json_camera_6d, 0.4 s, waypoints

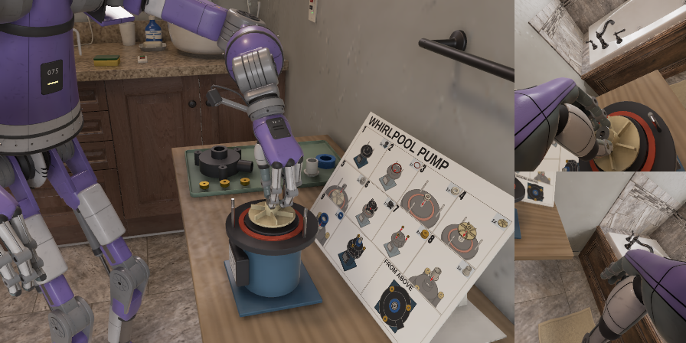R -327 115 595, -1 89 45, 85 25 -47, 96, tips 15 -12 123, 21 106 124, 4 106 125, -13 107 122. L 28 43 799, -1 89 45, -45 -41 80, 19, tips 15 -30 125, 25 -61 126, 6 -67 125, -10 -40 66. Base. Camera 596, 1 -89 -45
{"right": {"position": [-0.327, 0.115, 0.595], "rotation": [0.533, -0.380, 0.756, 0.846, 0.246, -0.473], "gripper": 0.096, "thumb": [0.015, -0.012, 0.123], "index": [0.021, 0.106, 0.124], "middle": [0.004, 0.106, 0.125], "ring": [-0.013, 0.107, 0.122]}, "left": {"position": [0.028, 0.043, 0.799], "rotation": [-0.894, 0.193, -0.404, -0.448, -0.408, 0.796], "gripper": 0.019, "thumb": [0.015, -0.030, 0.125], "index": [0.025, -0.061, 0.126], "middle": [0.006, -0.067, 0.125], "ring": [-0.010, -0.040, 0.066]}, "base": [0.000, 0.000, 0.000]}

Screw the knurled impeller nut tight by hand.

{"right": {"position": [-0.327, 0.115, 0.595], "rotation": [0.533, -0.380, 0.756, 0.846, 0.246, -0.473], "gripper": 0.096, "thumb": [0.015, -0.012, 0.123], "index": [0.021, 0.106, 0.124], "middle": [0.004, 0.106, 0.125], "ring": [-0.013, 0.107, 0.122]}, "left": {"position": [0.028, 0.044, 0.800], "rotation": [-0.978, 0.085, -0.191, -0.208, -0.447, 0.870], "gripper": 0.000, "thumb": [0.019, -0.066, 0.108], "index": [0.021, -0.044, 0.118], "middle": [0.005, -0.049, 0.118], "ring": [-0.010, -0.040, 0.062]}, "base": [0.000, 0.000, 0.000]}
